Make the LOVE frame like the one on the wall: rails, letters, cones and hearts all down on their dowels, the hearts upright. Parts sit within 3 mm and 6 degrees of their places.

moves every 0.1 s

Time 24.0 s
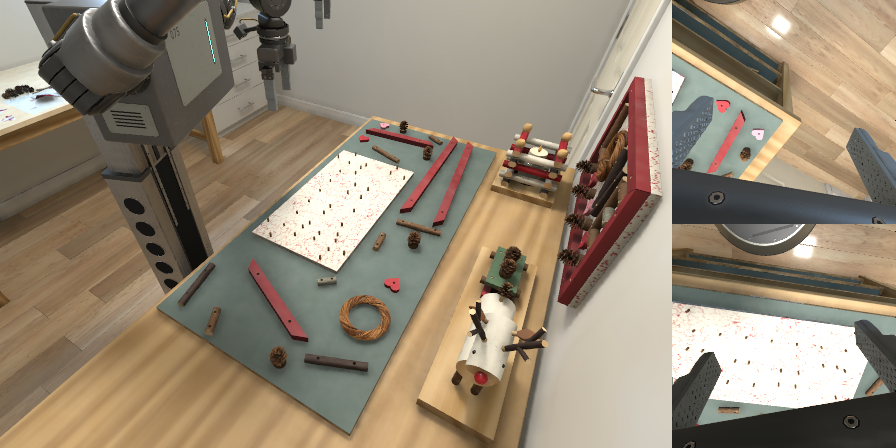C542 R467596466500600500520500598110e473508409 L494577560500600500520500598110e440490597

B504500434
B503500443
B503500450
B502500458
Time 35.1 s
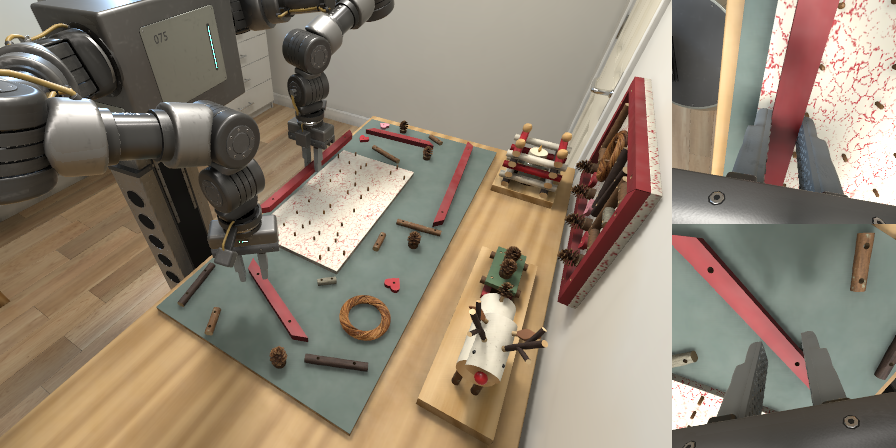C542 R461637363500600500401500486029e421543326 L483640457501600500585500448021e521545499

L482518497
L494520499
L499517500
L500509500
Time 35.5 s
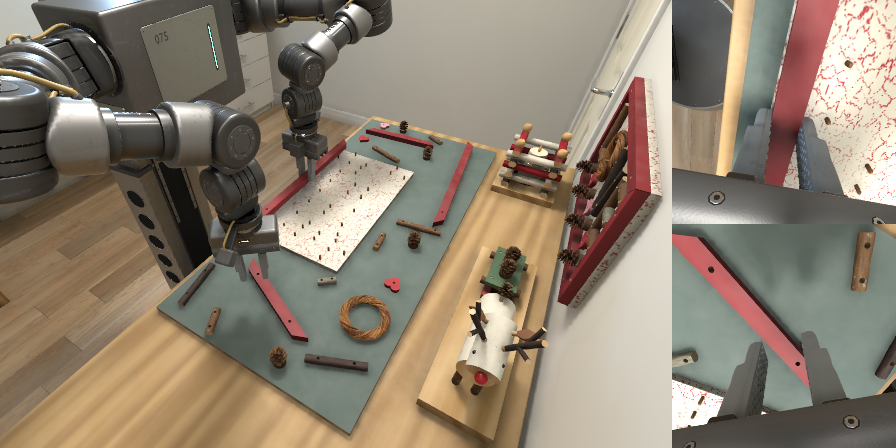C542 R462637363500600500401500486029e421543326 L481647457500600501585500448021e521551494

L499503500
hold
hold
hold
L500500500
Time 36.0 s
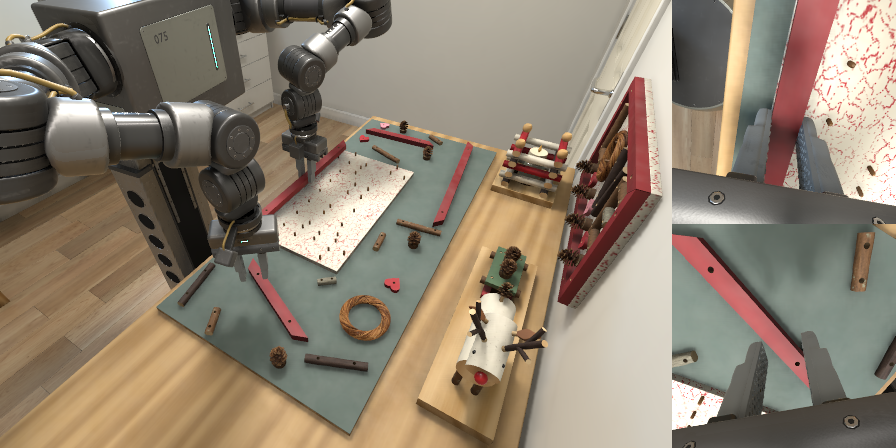C542 R462637363500600500401500486029e420543326 L481647457500600500585500448021e521552494

L500502500499499500500
L500504500
L500505500
L500506500
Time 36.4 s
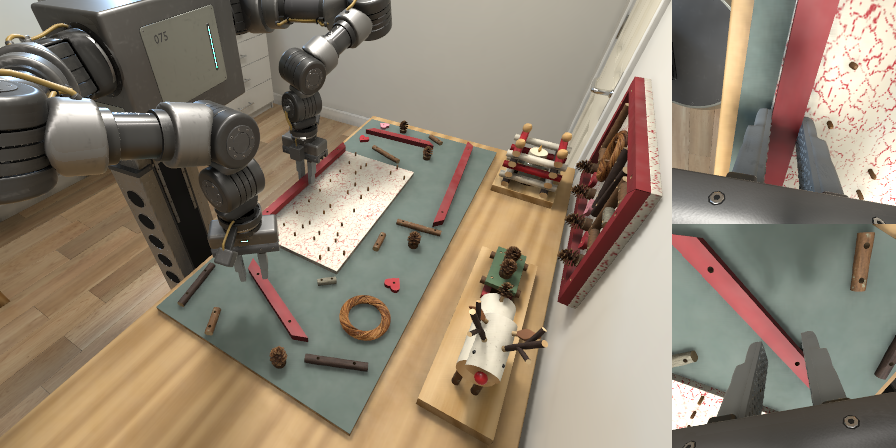C542 R461637363500600500401500486029e420543326 L481649457500600499586500448021e521554494

L500506500
L500506500
L500505500
L500505500e498500496
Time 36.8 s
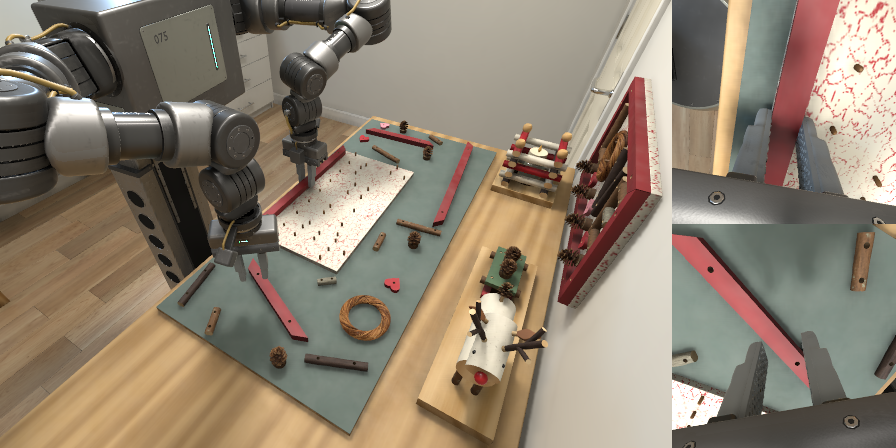C542 R461637363500600500401500486029e420543326 L481651457500600500585500448021e521556494

L500505500e499501498
L500504500
L500502500
hold
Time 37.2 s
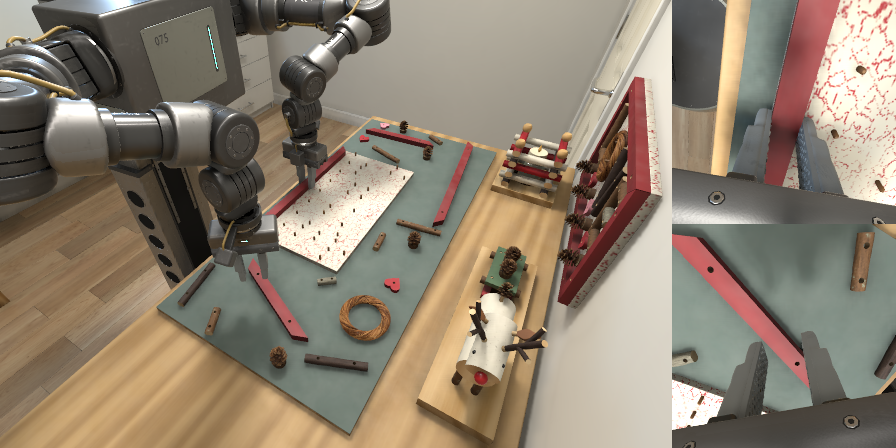C542 R461637363500600500401500486029e420543326 L481653457500600500585500448021e521556493

hold
hold
L500500500
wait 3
L500500500500500500510
L500500500500500500506
hold
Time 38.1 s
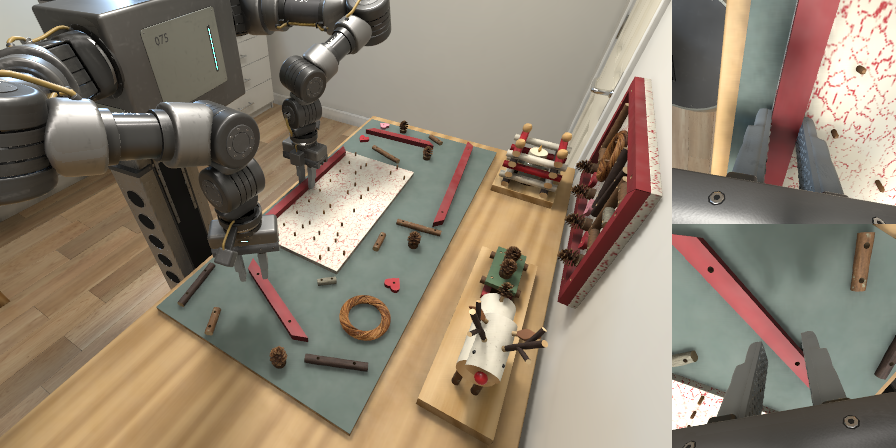C542 R461637363500600500401500486029e420543326 L481653457500600500585500448021e521556493

hold
L500498500
L500494500
L501486501
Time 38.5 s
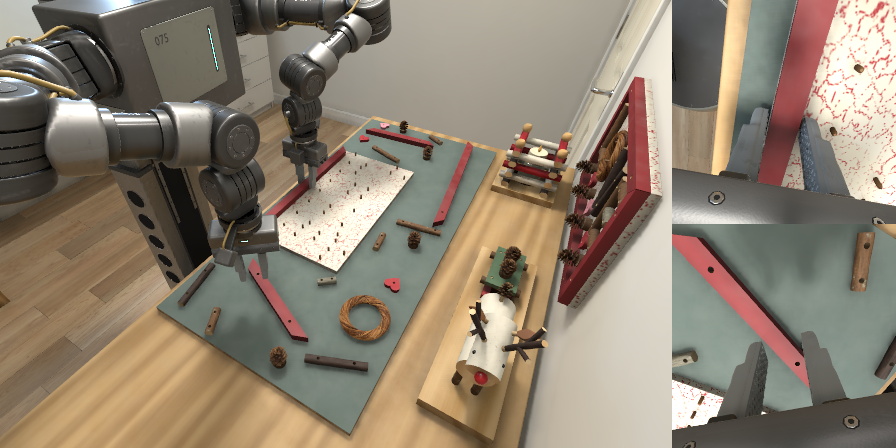C542 R462637363500600500401500486029e420543326 L481651457500600500585500448027e521555493

L503473503
L509464508500499500509
L521464518500497500500
L533472528500494500500
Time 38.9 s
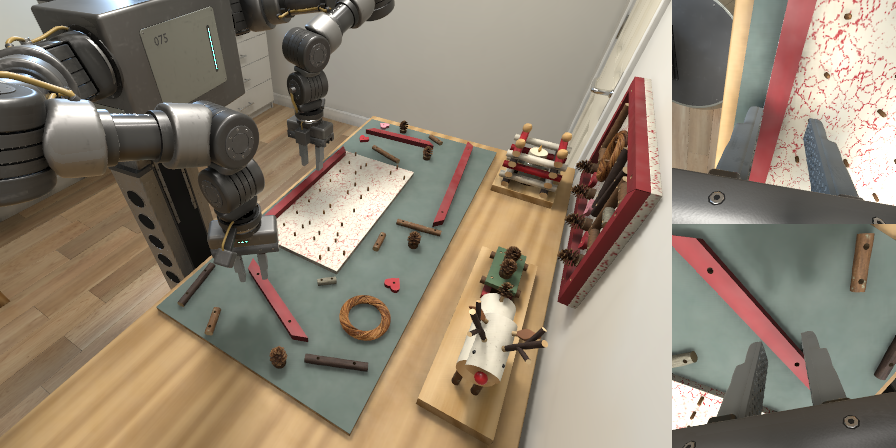C542 R461637363500600500401500486029e420543326 L485639460501600500586499450035e522545500

L544485536500493500500
L551495542500492500500e509496567
L553500544500492500500e505499568
L554500544500491500500e500500565
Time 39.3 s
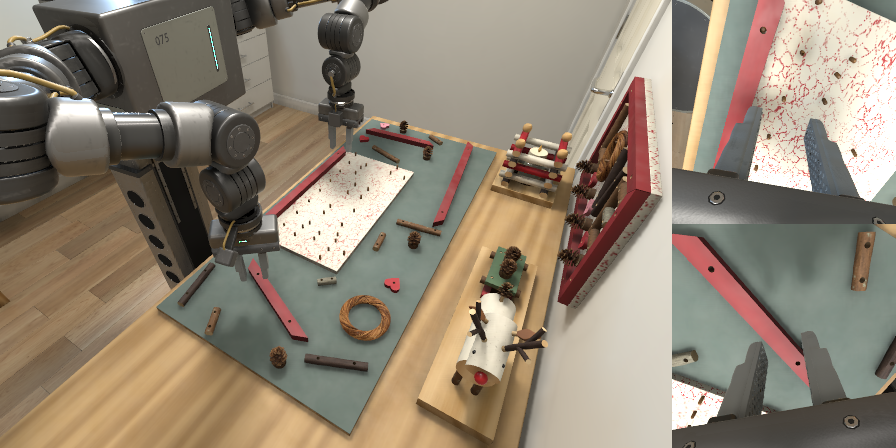C542 R462637363500600500401500486029e420543326 L507635478500600499592500460036e525542527

L553500544500491500500
L553500544500491500500
L553500544500492500500
L555500545501491499500
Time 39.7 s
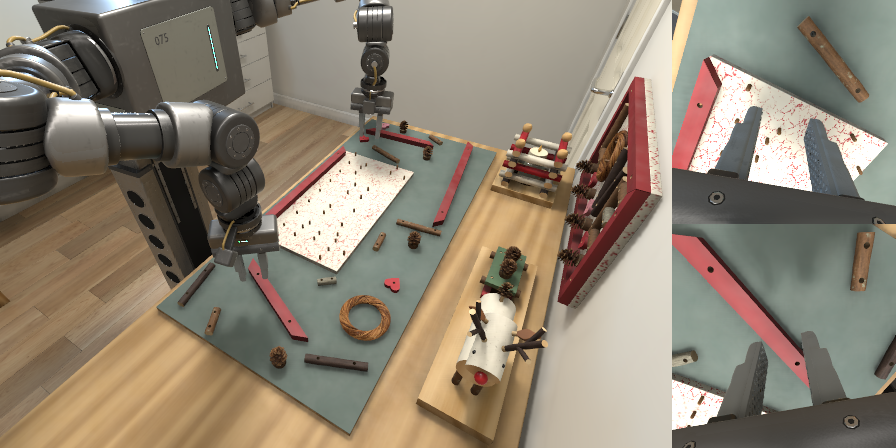C542 R461637363500600500401500486029e420543326 L528635496499600499596500472036e523544550

L554500545501491499500e491501532
L554500544500491499500e492501524
L553499543500492499500e494501517
L554500543500492499500e496503512
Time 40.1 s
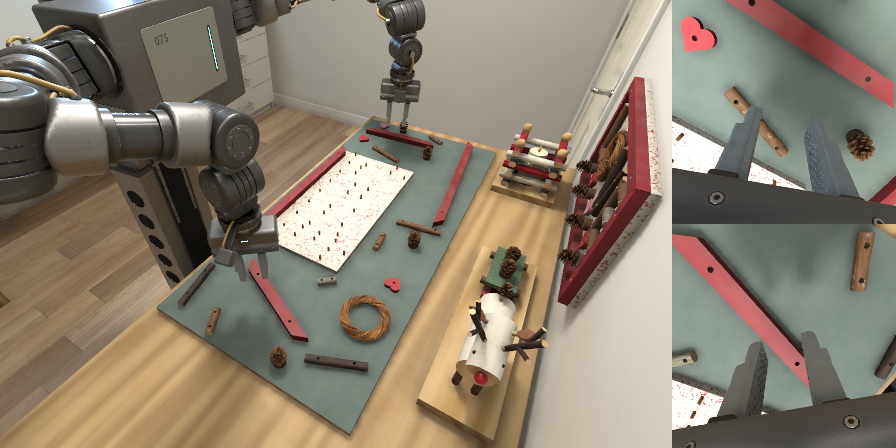C542 R461637363500600500401500486029e420543326 L550635514500600500599500484036e520544562

L554500543500492499500e499503504
L550500541501492499500
L544499535501493499500
L534499526501494499500
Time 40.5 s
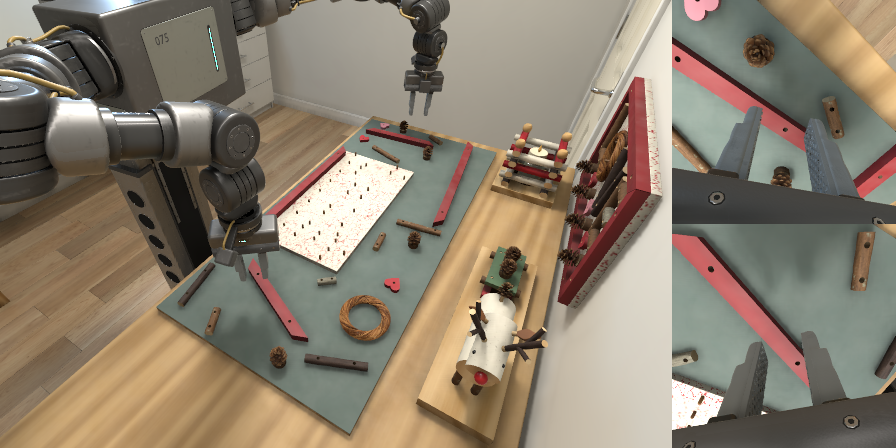C542 R462637363500600500401500486029e420543326 L570635531500600499600500495036e520546562

L521500515
L510500506
L503500501500499500500
hold
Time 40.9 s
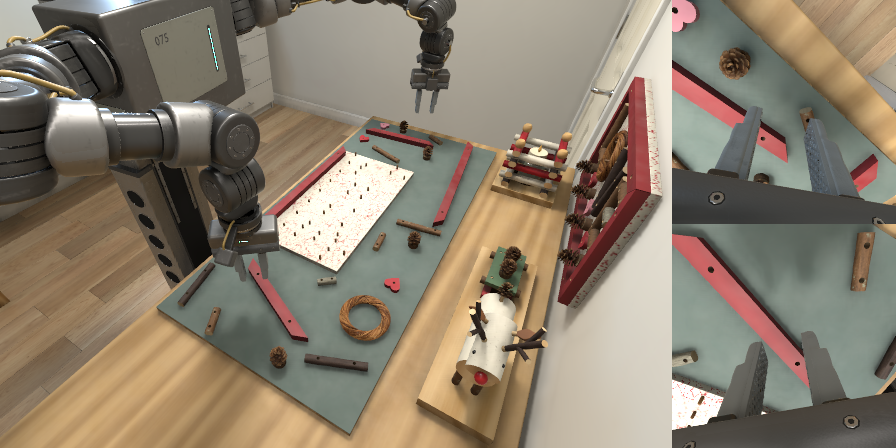C542 R462637363500600500401500486029e420543326 L573635533500600500600500497036e521547560

L500500499
hold
hold
B500500493
B500500480
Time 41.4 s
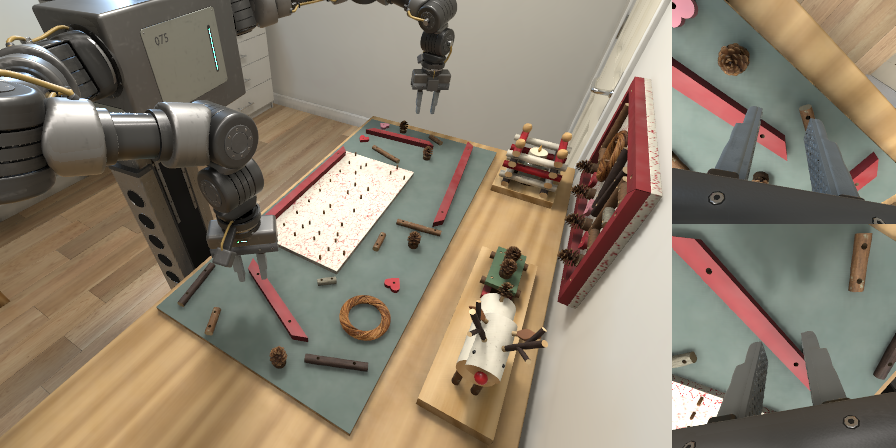C542 R460637362500600499401500487029e420543326 L574636531500600500600500496036e522547559

R499500499 L500499498 B500500463
B500500448
B500500437
R498500498 L499499497 B500500431
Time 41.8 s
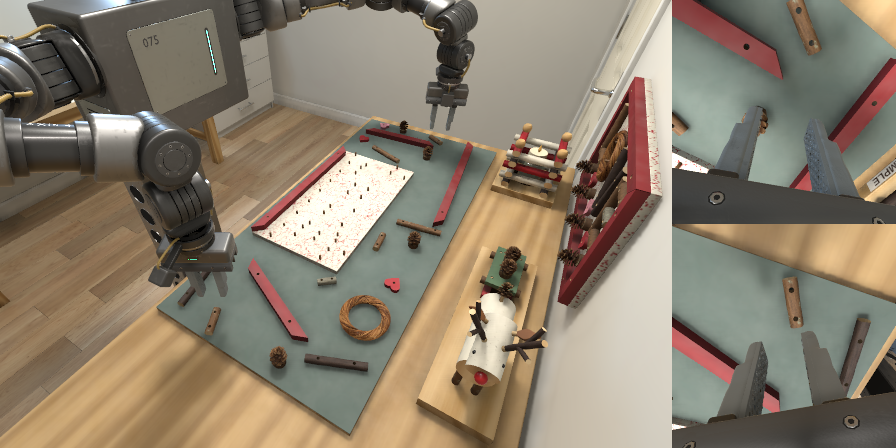C542 R441637352500600500400500503029e398543323 L581635501500600500598500480036e532547539

L500499499500501500500 B500500430
L500500500 B500500432
R500500501 L500500501 B500500440
B500500453
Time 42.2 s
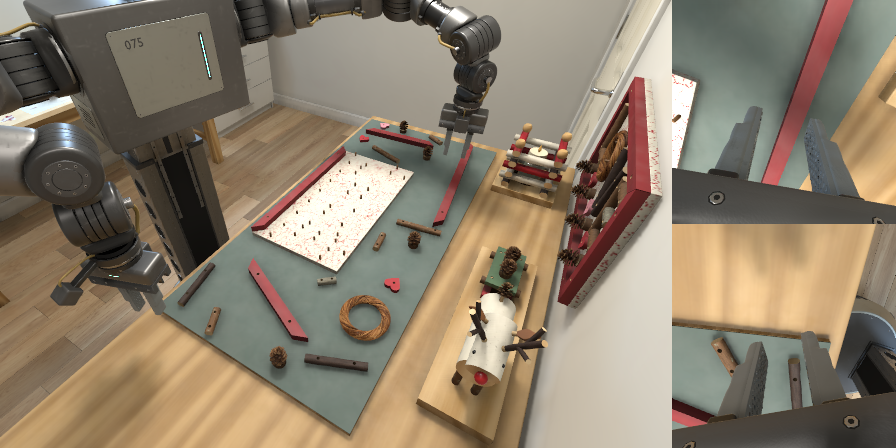C542 R416637345500600500402500522029e368543325 L582635464500600500592500461036e541547510

R501500501 L501500502 B500500466
L501500503 B500500483
R502499502
L501501503500499500500
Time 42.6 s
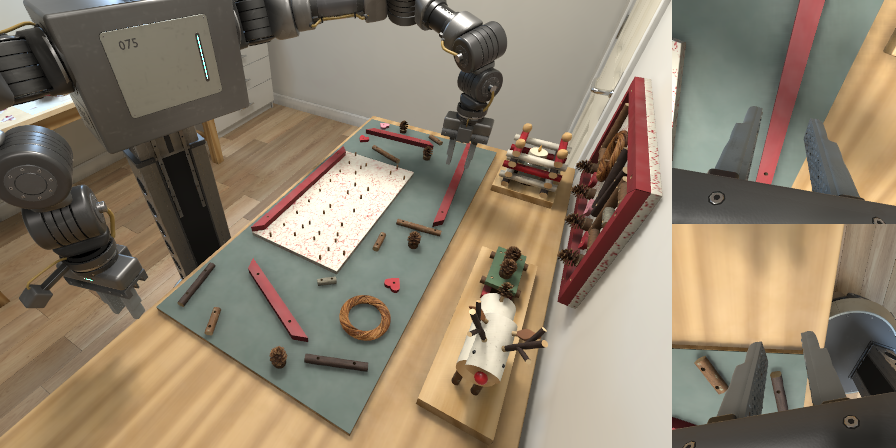C542 R411637344500600500404500526029e358543326 L581635456500600500590500457036e543547500

hold
R500500499
hold
hold
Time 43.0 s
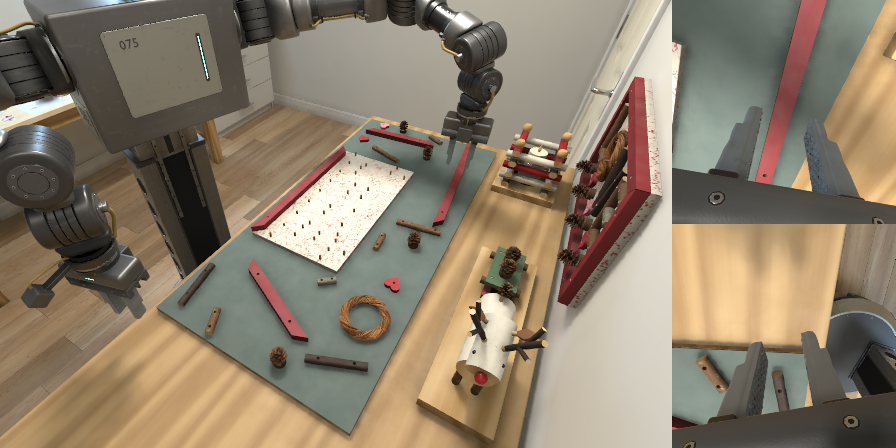C542 R411637344500600500403500526029e358543326 L581635456500600500591500458036e543547500

hold
L502502504
L505505509
L511517518500501500500
